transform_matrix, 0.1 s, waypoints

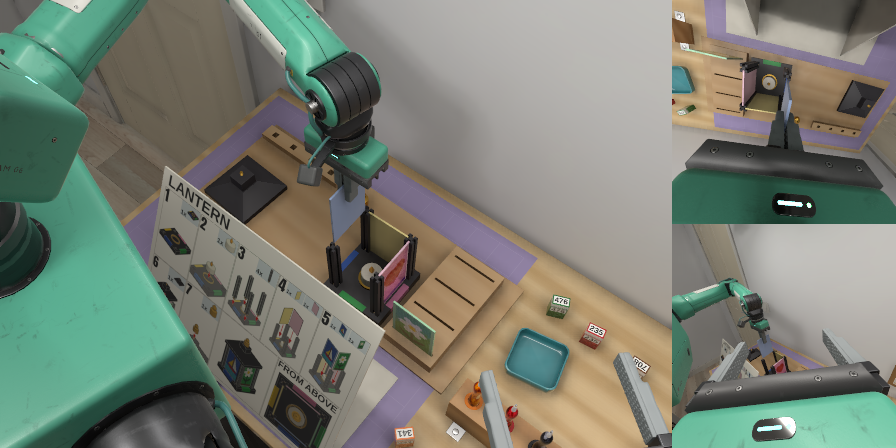R 394 -330 472, 47 88 -7, 88 -47 1, 110. L 449 78 250, 0 0 -100, -28 96 0, 2. Camera 145 -396 1035, 28 47 -84, 82 -57 -5
right matrix: 0.023 0.882 0.470 0.394 0.067 -0.471 0.880 -0.330 0.997 0.011 -0.070 0.472; gripper: 0.110
left matrix: -0.961 -0.275 -0.003 0.449 -0.275 0.961 0.003 0.078 0.003 0.003 -1.000 0.250; gripper: 0.002

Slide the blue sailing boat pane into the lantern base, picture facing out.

right matrix: 0.022 0.882 0.470 0.394 0.068 -0.471 0.880 -0.330 0.997 0.012 -0.070 0.472
left matrix: -0.961 -0.275 -0.003 0.450 -0.275 0.961 0.002 0.078 0.002 0.003 -1.000 0.238; gripper: 0.000
